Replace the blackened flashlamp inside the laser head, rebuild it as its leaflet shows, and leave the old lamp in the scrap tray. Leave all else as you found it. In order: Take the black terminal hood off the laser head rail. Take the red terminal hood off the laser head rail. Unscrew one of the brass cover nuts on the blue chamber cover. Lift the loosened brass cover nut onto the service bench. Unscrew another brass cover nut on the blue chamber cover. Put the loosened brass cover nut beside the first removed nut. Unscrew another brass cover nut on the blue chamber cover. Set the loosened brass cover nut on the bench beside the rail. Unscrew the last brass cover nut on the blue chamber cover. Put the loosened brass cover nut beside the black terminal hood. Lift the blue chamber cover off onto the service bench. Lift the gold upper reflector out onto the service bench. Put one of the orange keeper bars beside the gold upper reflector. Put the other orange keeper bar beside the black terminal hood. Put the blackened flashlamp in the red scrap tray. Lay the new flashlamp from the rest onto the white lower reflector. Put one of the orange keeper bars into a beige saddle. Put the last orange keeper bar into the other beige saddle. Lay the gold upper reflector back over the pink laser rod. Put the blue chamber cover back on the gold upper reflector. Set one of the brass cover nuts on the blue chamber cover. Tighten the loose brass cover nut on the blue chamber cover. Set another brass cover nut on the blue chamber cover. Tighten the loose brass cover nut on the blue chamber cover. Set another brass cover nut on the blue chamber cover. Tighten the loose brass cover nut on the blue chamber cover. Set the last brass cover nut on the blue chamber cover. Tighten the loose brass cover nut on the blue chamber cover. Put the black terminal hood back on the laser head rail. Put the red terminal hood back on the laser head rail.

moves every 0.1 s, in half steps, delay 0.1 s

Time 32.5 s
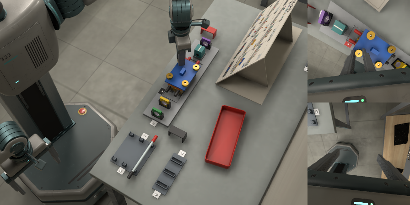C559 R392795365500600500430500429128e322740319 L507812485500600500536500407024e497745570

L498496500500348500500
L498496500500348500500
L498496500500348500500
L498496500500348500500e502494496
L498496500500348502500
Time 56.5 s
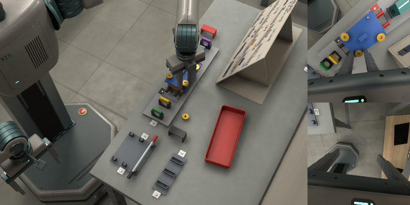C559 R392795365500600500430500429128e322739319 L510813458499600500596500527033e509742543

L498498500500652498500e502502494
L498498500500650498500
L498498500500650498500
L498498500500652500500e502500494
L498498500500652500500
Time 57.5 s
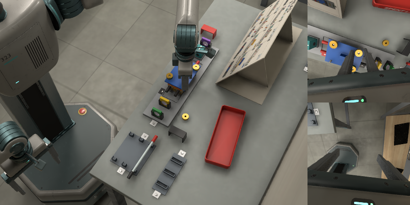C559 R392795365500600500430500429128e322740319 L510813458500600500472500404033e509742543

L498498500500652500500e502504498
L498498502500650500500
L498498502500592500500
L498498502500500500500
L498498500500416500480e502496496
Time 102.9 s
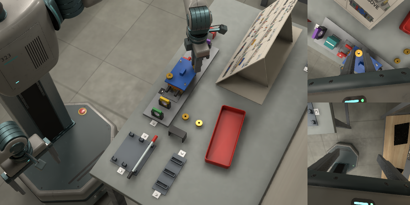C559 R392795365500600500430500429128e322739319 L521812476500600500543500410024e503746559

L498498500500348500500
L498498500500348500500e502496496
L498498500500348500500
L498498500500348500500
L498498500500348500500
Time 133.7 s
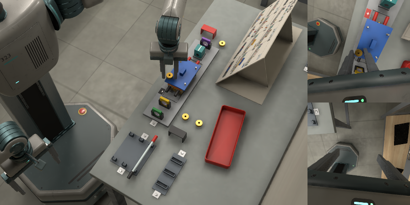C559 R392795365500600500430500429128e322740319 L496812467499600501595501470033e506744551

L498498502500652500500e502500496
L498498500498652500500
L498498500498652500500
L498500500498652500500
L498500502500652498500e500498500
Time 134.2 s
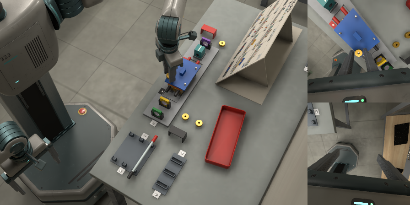C559 R392795365500600500430500429128e322739319 L496812467499600500520500402033e506745551

L498498502500652498500
L498496500500652498500
L498496500500652500500
L498498500500652500500e502502496
L498500500500652500500
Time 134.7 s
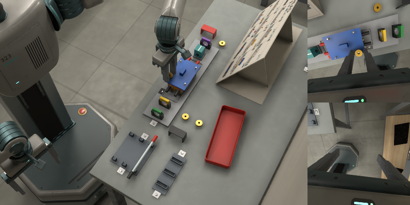C559 R392795365500600500430500429128e322740319 L496812467500600500424500435033e506745551

L498498500500638500500
L498498500500594500500
L498498500500550500500
hold
hold
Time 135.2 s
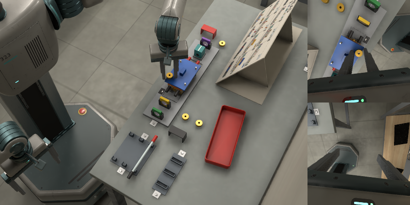C559 R392795365500600500430500429128e322739319 L496812467500600500400500493033e506745551

hold
L498498502500452500480
L498498502500404500500e500492500
L498498502500364500500
L498498502500352500500
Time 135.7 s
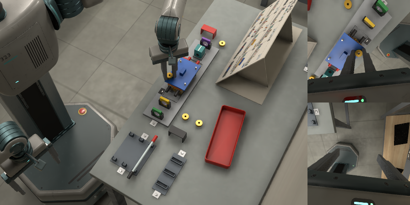C559 R392795365500600500430500429128e322740319 L496812467500600500411500455024e506744551

L498498502500348500500
L498498502500348500500
L496498500500348500500e502496496
L496498500500348500500
L496498500500348500500
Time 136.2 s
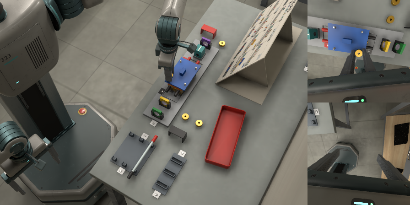C559 R392795365500600500430500429128e322740319 L496812467500600500496500400024e506744551

L496498500500348500500
L496498500500348500500e502498496
L496498500500348500500
L496498500500348500500
L498498500500348500500e500494500
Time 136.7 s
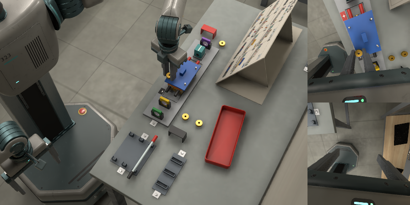C559 R392795365500600500430500429128e322739319 L496812467500600500586500448024e506744551

L498498500500348500500
L498498500500348500500
L498498500500348500500
L498498500500348500500
L498498500500348500500e502498494
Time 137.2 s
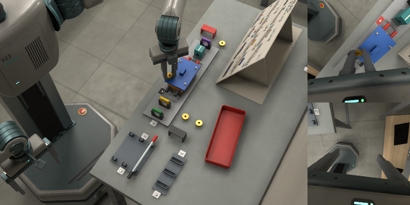C559 R392795365500600500430500429128e322740319 L496812467500600500587500550024e506744552

L498498500500348500500
L498498500500348500500
L498498500500348500500e502496494
L498498500500348500500
L500498500500348500500
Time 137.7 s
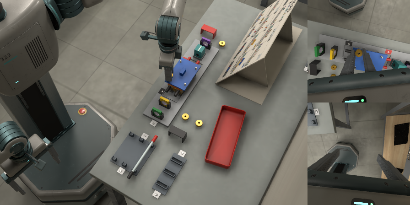C559 R392795365500600500430500429128e322739319 L496812467500600500509500600024e506744552

L500498500500348500500e500496498
L500498500500348500500
L500498500500350500500
L498500500500416500500
L498500500500508500510e502494498
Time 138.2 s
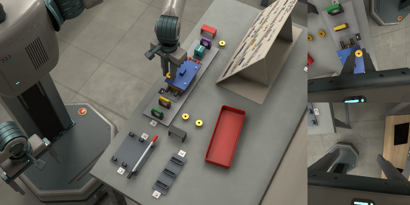C559 R392795365500600500430500429128e322740319 L496812467500600500414500552024e506743552

L498500502500592500500
L498498502500634500500
L498498500500648500500
L498496500500652500500
L498498500500652500500e502498496
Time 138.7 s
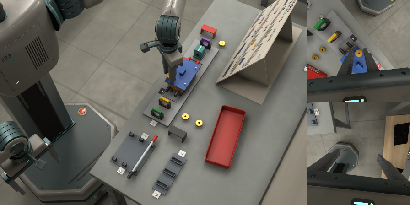C559 R392795365500600500430500429128e322740319 L496812467500600500478500598034e506743552

L498498502500652500500
L498498502500652500500
L496498502500652498500
L498498500500652498500
L498498500500652498500e502500496
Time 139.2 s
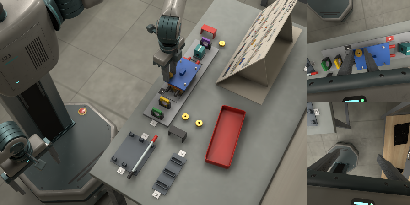C559 R392795365500600500430500429128e322740319 L496812467500600500575500566034e506744552

L498498500500652500500
L498498500500652500500
L498498500500652500500e502498496
L498498502500652498500
L498498502500652498500
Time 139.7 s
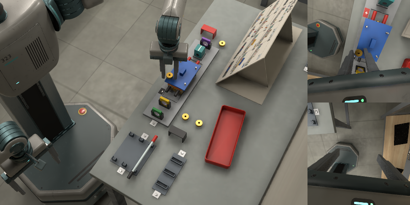C559 R392795365500600500430500429128e322740319 L496812467499600500594501466034e506744552

L498498500500652498500
L498498500500652500500e504502492
L498498500500652500500
L498498500500652500500
L498500500500652498500e500500498
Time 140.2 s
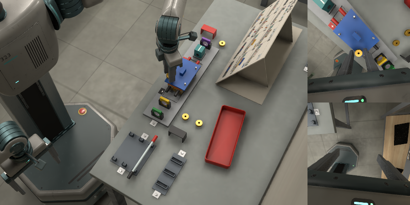C559 R392795365500600500430500429128e322739319 L496812467500600500516500401034e506744551

L498498500500652498500
L498496500500652500500
L498496500500652500500
L498498500500650500500e502500498
L498500502500650500500
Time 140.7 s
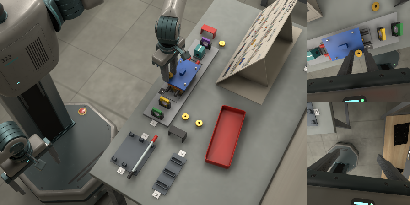C559 R392795365500600500430500429128e322740319 L496812467500600500421500439034e506745551

L498498502500608500500
L498500502500520500500
L498498500500432500479e502498498
L498498500500374500500
L498496500500354500500
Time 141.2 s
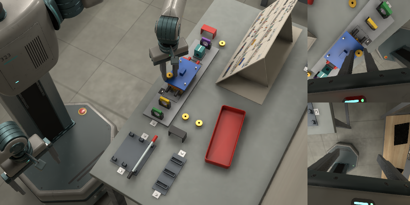C559 R392795365500600500430500429128e322739319 L496812467500600500415500448024e506745551

L498496500500350500500e500496498
L498496500500348500500
L498496500500348500500
L498496500500348500500
L498496500500348500500e502494496
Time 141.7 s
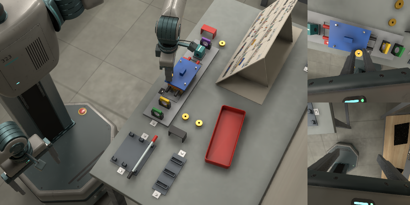C559 R392795365500600500430500429128e322740319 L496812467500600500504500400024e506745551

L498496500500348500500
L498494500500348500500
L498494500500348500500
L498494500500348500500e500494498
L498494500500348500500
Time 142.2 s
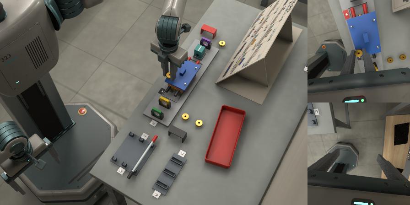C559 R392795365500600500430500429128e322740319 L496812467500600500590500456024e506744551

L498494500500348500500
L498494500500348500500
L498494500500348500500
L498494500500348500500e502494496
L498494500500348500500
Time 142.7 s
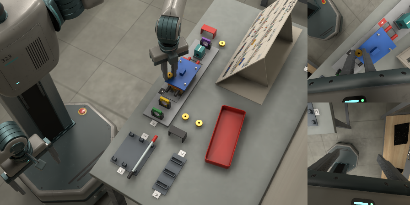C559 R392795365500600500430500429128e322740319 L496812467500600500582500557024e506744552

L498492500500348500500
L498492500500348500500
L498492500500348500500e502496496
L498496500500348500500e500490500
L496498502500348500500
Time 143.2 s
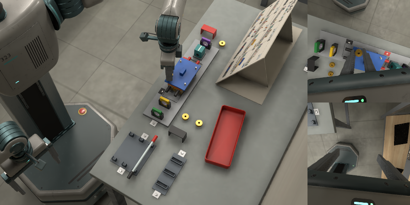C559 R392795365500600500430500429128e322739319 L496811467500600500489500599024e506743551

L498498502500348500500
L498496500500348500500
L498498500500358500500
L498498500500400500500
hold
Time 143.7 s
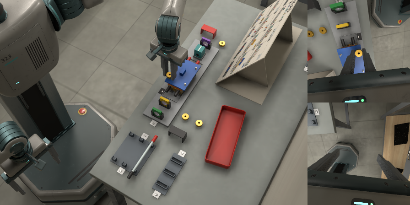C559 R392795365500600500430500429128e322740319 L496811467500600500411500545024e506743551

hold
hold
hold
L498496500
L496484500
L496474500
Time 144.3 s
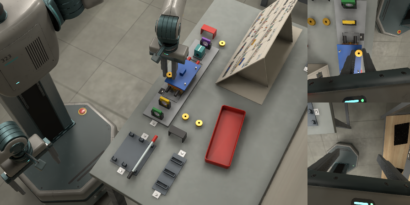C559 R392795365500600500430500429128e322740319 L496811467500600500407500538024e506743551

L498472494500510500500
L497478484500526500500e507482482
L495486458500560500500
L494492430500594500500
L492498400500622500500
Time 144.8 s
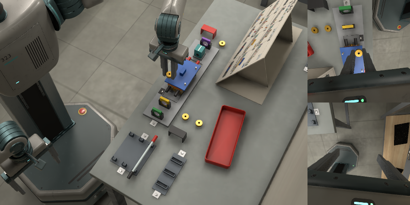C559 R392795365500600500430500429128e322740319 L496807462500600500421500561024e508740546

L491498378500636500500
L490498366498642500500e528490360
L490498362498644500500e522492358
L490498362498646498500e514496361
L490498364498646498500e506500359
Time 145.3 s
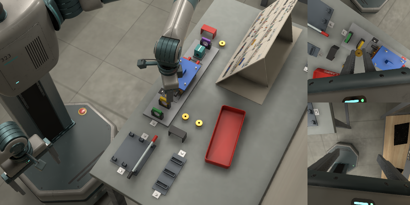C559 R392795365500600500430500429128e322739319 L495807436499600501507499600024e513738518

L490498364498646498500e498502360
L490500366498644500500e492508366
L491514380498644500500e489518380
L492534400498646500500e488528403
L496562434498646498500e490540428
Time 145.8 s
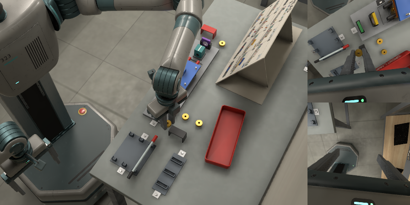C559 R392795364500600500430500429128e322739319 L493809410499600501589501546024e512740492

L498582464498644498500e496552460
L499586486498638498500e499552482
L500574498498626500500e499542488
L500556502498592500500e500532494
L500536502500556500500
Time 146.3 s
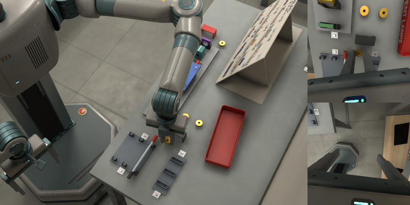C559 R392795365500600500430500429128e322739319 L493825405500600501590501457024e512748487

L498518502500526500500
hold
hold
hold
hold
L498500502500500500511
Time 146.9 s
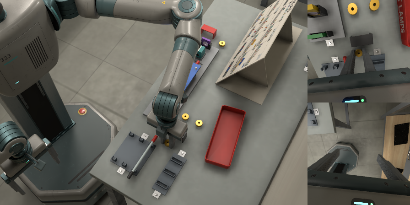C559 R392795365500600500430500429128e322739319 L493827405500600500585500447024e512750487

hold
hold
hold
L500490502
L500474502
L500448508
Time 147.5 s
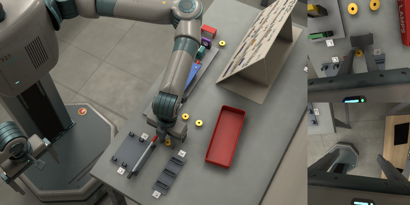C559 R392795365500600500430500429128e322739319 L493826405500600501585501447035e512749487

L503416518
L508402540
L514406569
L522430597
L527458619e511482616
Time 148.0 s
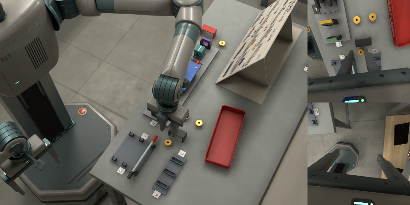C559 R392795365500600500430500429128e322739319 L495810413500600500585500447035e513741497

L530482630500500500495e508494628
L532494634e502502636
L530498634e494504635
L530498634
L530498634
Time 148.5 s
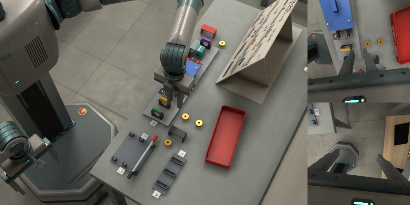C559 R392795365500600500430500429128e322740319 L501808440500600499585499447030e513741525

L530498634
L530498632
L528498625
L522498605
L517498575
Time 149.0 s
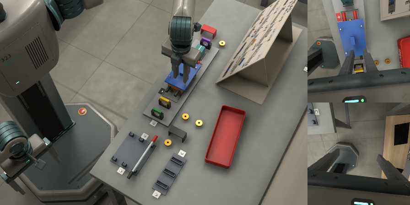C559 R392795365500600500430500429128e322740319 L508807466500600499585500447030e506744551

L509498548
hold
hold
hold
hold
L498512500
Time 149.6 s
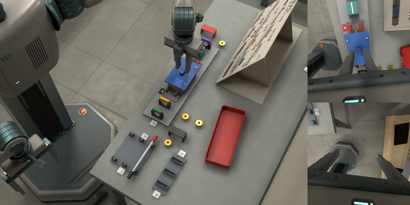C559 R392795365500600500430500429128e322740319 L509807472500600500585500447030e504745557

L498524500
L498532500
L498528500
L496518500
hold
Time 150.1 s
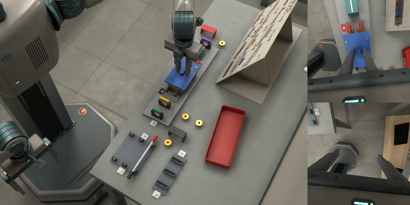C559 R392795365500600500430500429128e322740319 L509813472500600500585500447030e504747557

hold
hold
L498498502500502500477
hold
hold
L498498500
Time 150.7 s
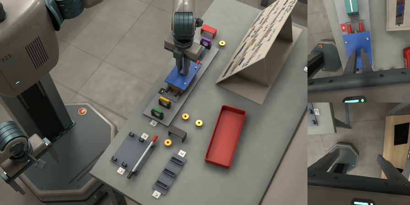C559 R392795365500600500430500429128e322740319 L509813472500600500584500446014e504747557

L498496500
L498482500e502490496
L498466500e502482494
L498454500
L498454502
L507466516
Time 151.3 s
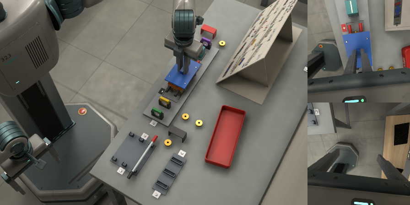C559 R392795365500600500430500429128e322740319 L509809472500600500584500446014e504744557

L518480533
L534492562
L547496587
L561496609
L565496620
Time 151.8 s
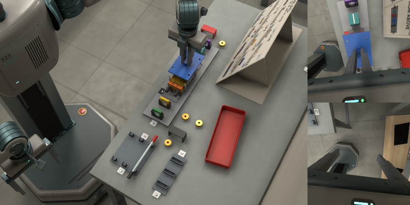C559 R392795365500600500430500429128e322740319 L514806479500600500584500446014e501745564

L569496622
L570498624
L569496622
L568496624
L568496624
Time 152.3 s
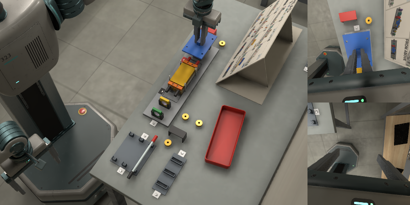C559 R392795365500600500430500429128e322740319 L529806506499600500584500446014e488749582

L570496624
L569496622
L569498622
L567512620e481510519
L563528614
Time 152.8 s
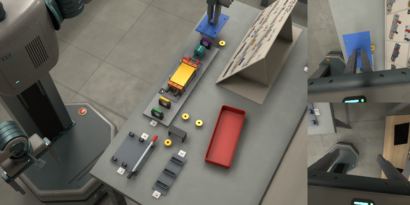C559 R392795365500600500430500429128e322740319 L544806531499600499584500446014e481750589

L554558597502498498500
L540578574
L525584545
L511576521
L502556506
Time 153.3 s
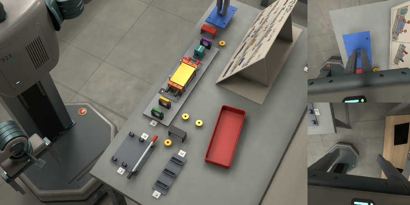C559 R392795365500600500430500429128e322740319 L554819548499600500585500447014e480751590

L498536500
hold
hold
hold
L498498500
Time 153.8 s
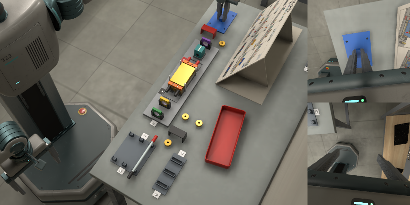C559 R392795365500600500430500429128e322740319 L554826549500600500585500447014e480751590

hold
L498500500500500500513
hold
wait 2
L496488500
L496472500
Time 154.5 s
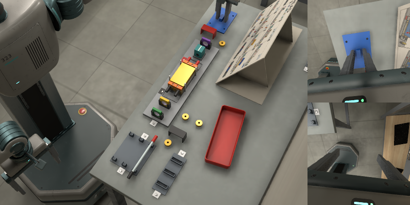C559 R392795365500600500430500429128e322740319 L554826549500600500585500447027e480751590

L494446494
L489416483
L476406461
L460416436
L445442411
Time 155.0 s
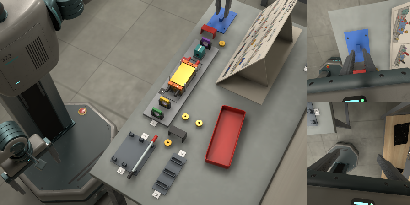C559 R392795365500600500430500429128e322740319 L552813545500600500585500447027e480751590

L436468394
L429486384500502500540
L427494380500502502540
L425498378498500502538
L425498378498500502500
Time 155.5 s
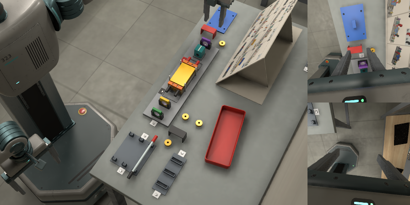C559 R392795365500600500430500429128e322740319 L539808524501600501584500446076e484750586

L425498378
L425498378
L425498378
Re500502500 L425498378e556494427
L425498378
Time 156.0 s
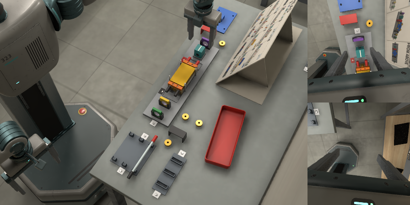C559 R392795365500600500430500429128e322740319 L525808499500600500585500447076e493750575

L427496380
L431504388
L438516402
L453526425
L469530454
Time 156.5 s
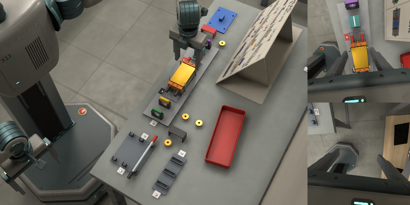C559 R392795365500600500430500429128e322740319 L511809476500600500585500447076e503750559

L485524477
L492514492
hold
hold
hold
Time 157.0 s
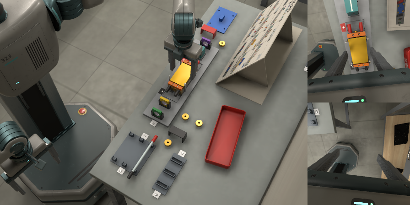C559 R392795365500600500430500429128e322740319 L509814471500600500585500447076e504751556

L498510500
L500524500
L500530502
L500528502
L498518500
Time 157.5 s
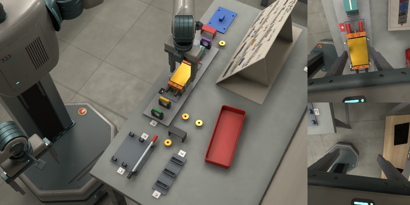C559 R392795365500600500430500429128e322740319 L509818471500600500584500447076e504752556

hold
hold
hold
L498498502500500500473
hold
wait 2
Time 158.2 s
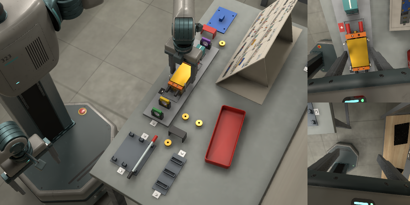C559 R392795365500600500430500429128e322740319 L509819472500600500584500447076e504752557

hold
hold
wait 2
L498494500
L498482500
L498464500
